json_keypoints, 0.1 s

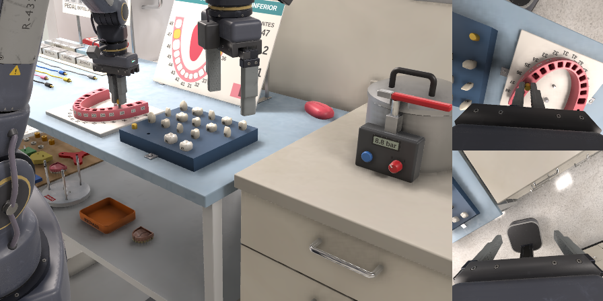R 443 -139 252, 0 1 -100, -12 -99 -1, 110. L 481 459 64, 0 0 -100, -52 85 0, 12. Base. Camera 35 -781 511, 48 77 -42, 85 -53 -1
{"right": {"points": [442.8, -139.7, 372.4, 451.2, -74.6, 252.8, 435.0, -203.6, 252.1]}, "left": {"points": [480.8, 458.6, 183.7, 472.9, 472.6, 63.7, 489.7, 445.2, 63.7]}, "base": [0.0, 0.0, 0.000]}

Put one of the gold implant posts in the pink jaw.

{"right": {"points": [442.7, -139.7, 372.9, 451.2, -74.5, 253.3, 435.0, -203.5, 252.5]}, "left": {"points": [480.9, 458.5, 180.5, 476.1, 467.3, 60.5, 486.6, 450.2, 60.5]}}
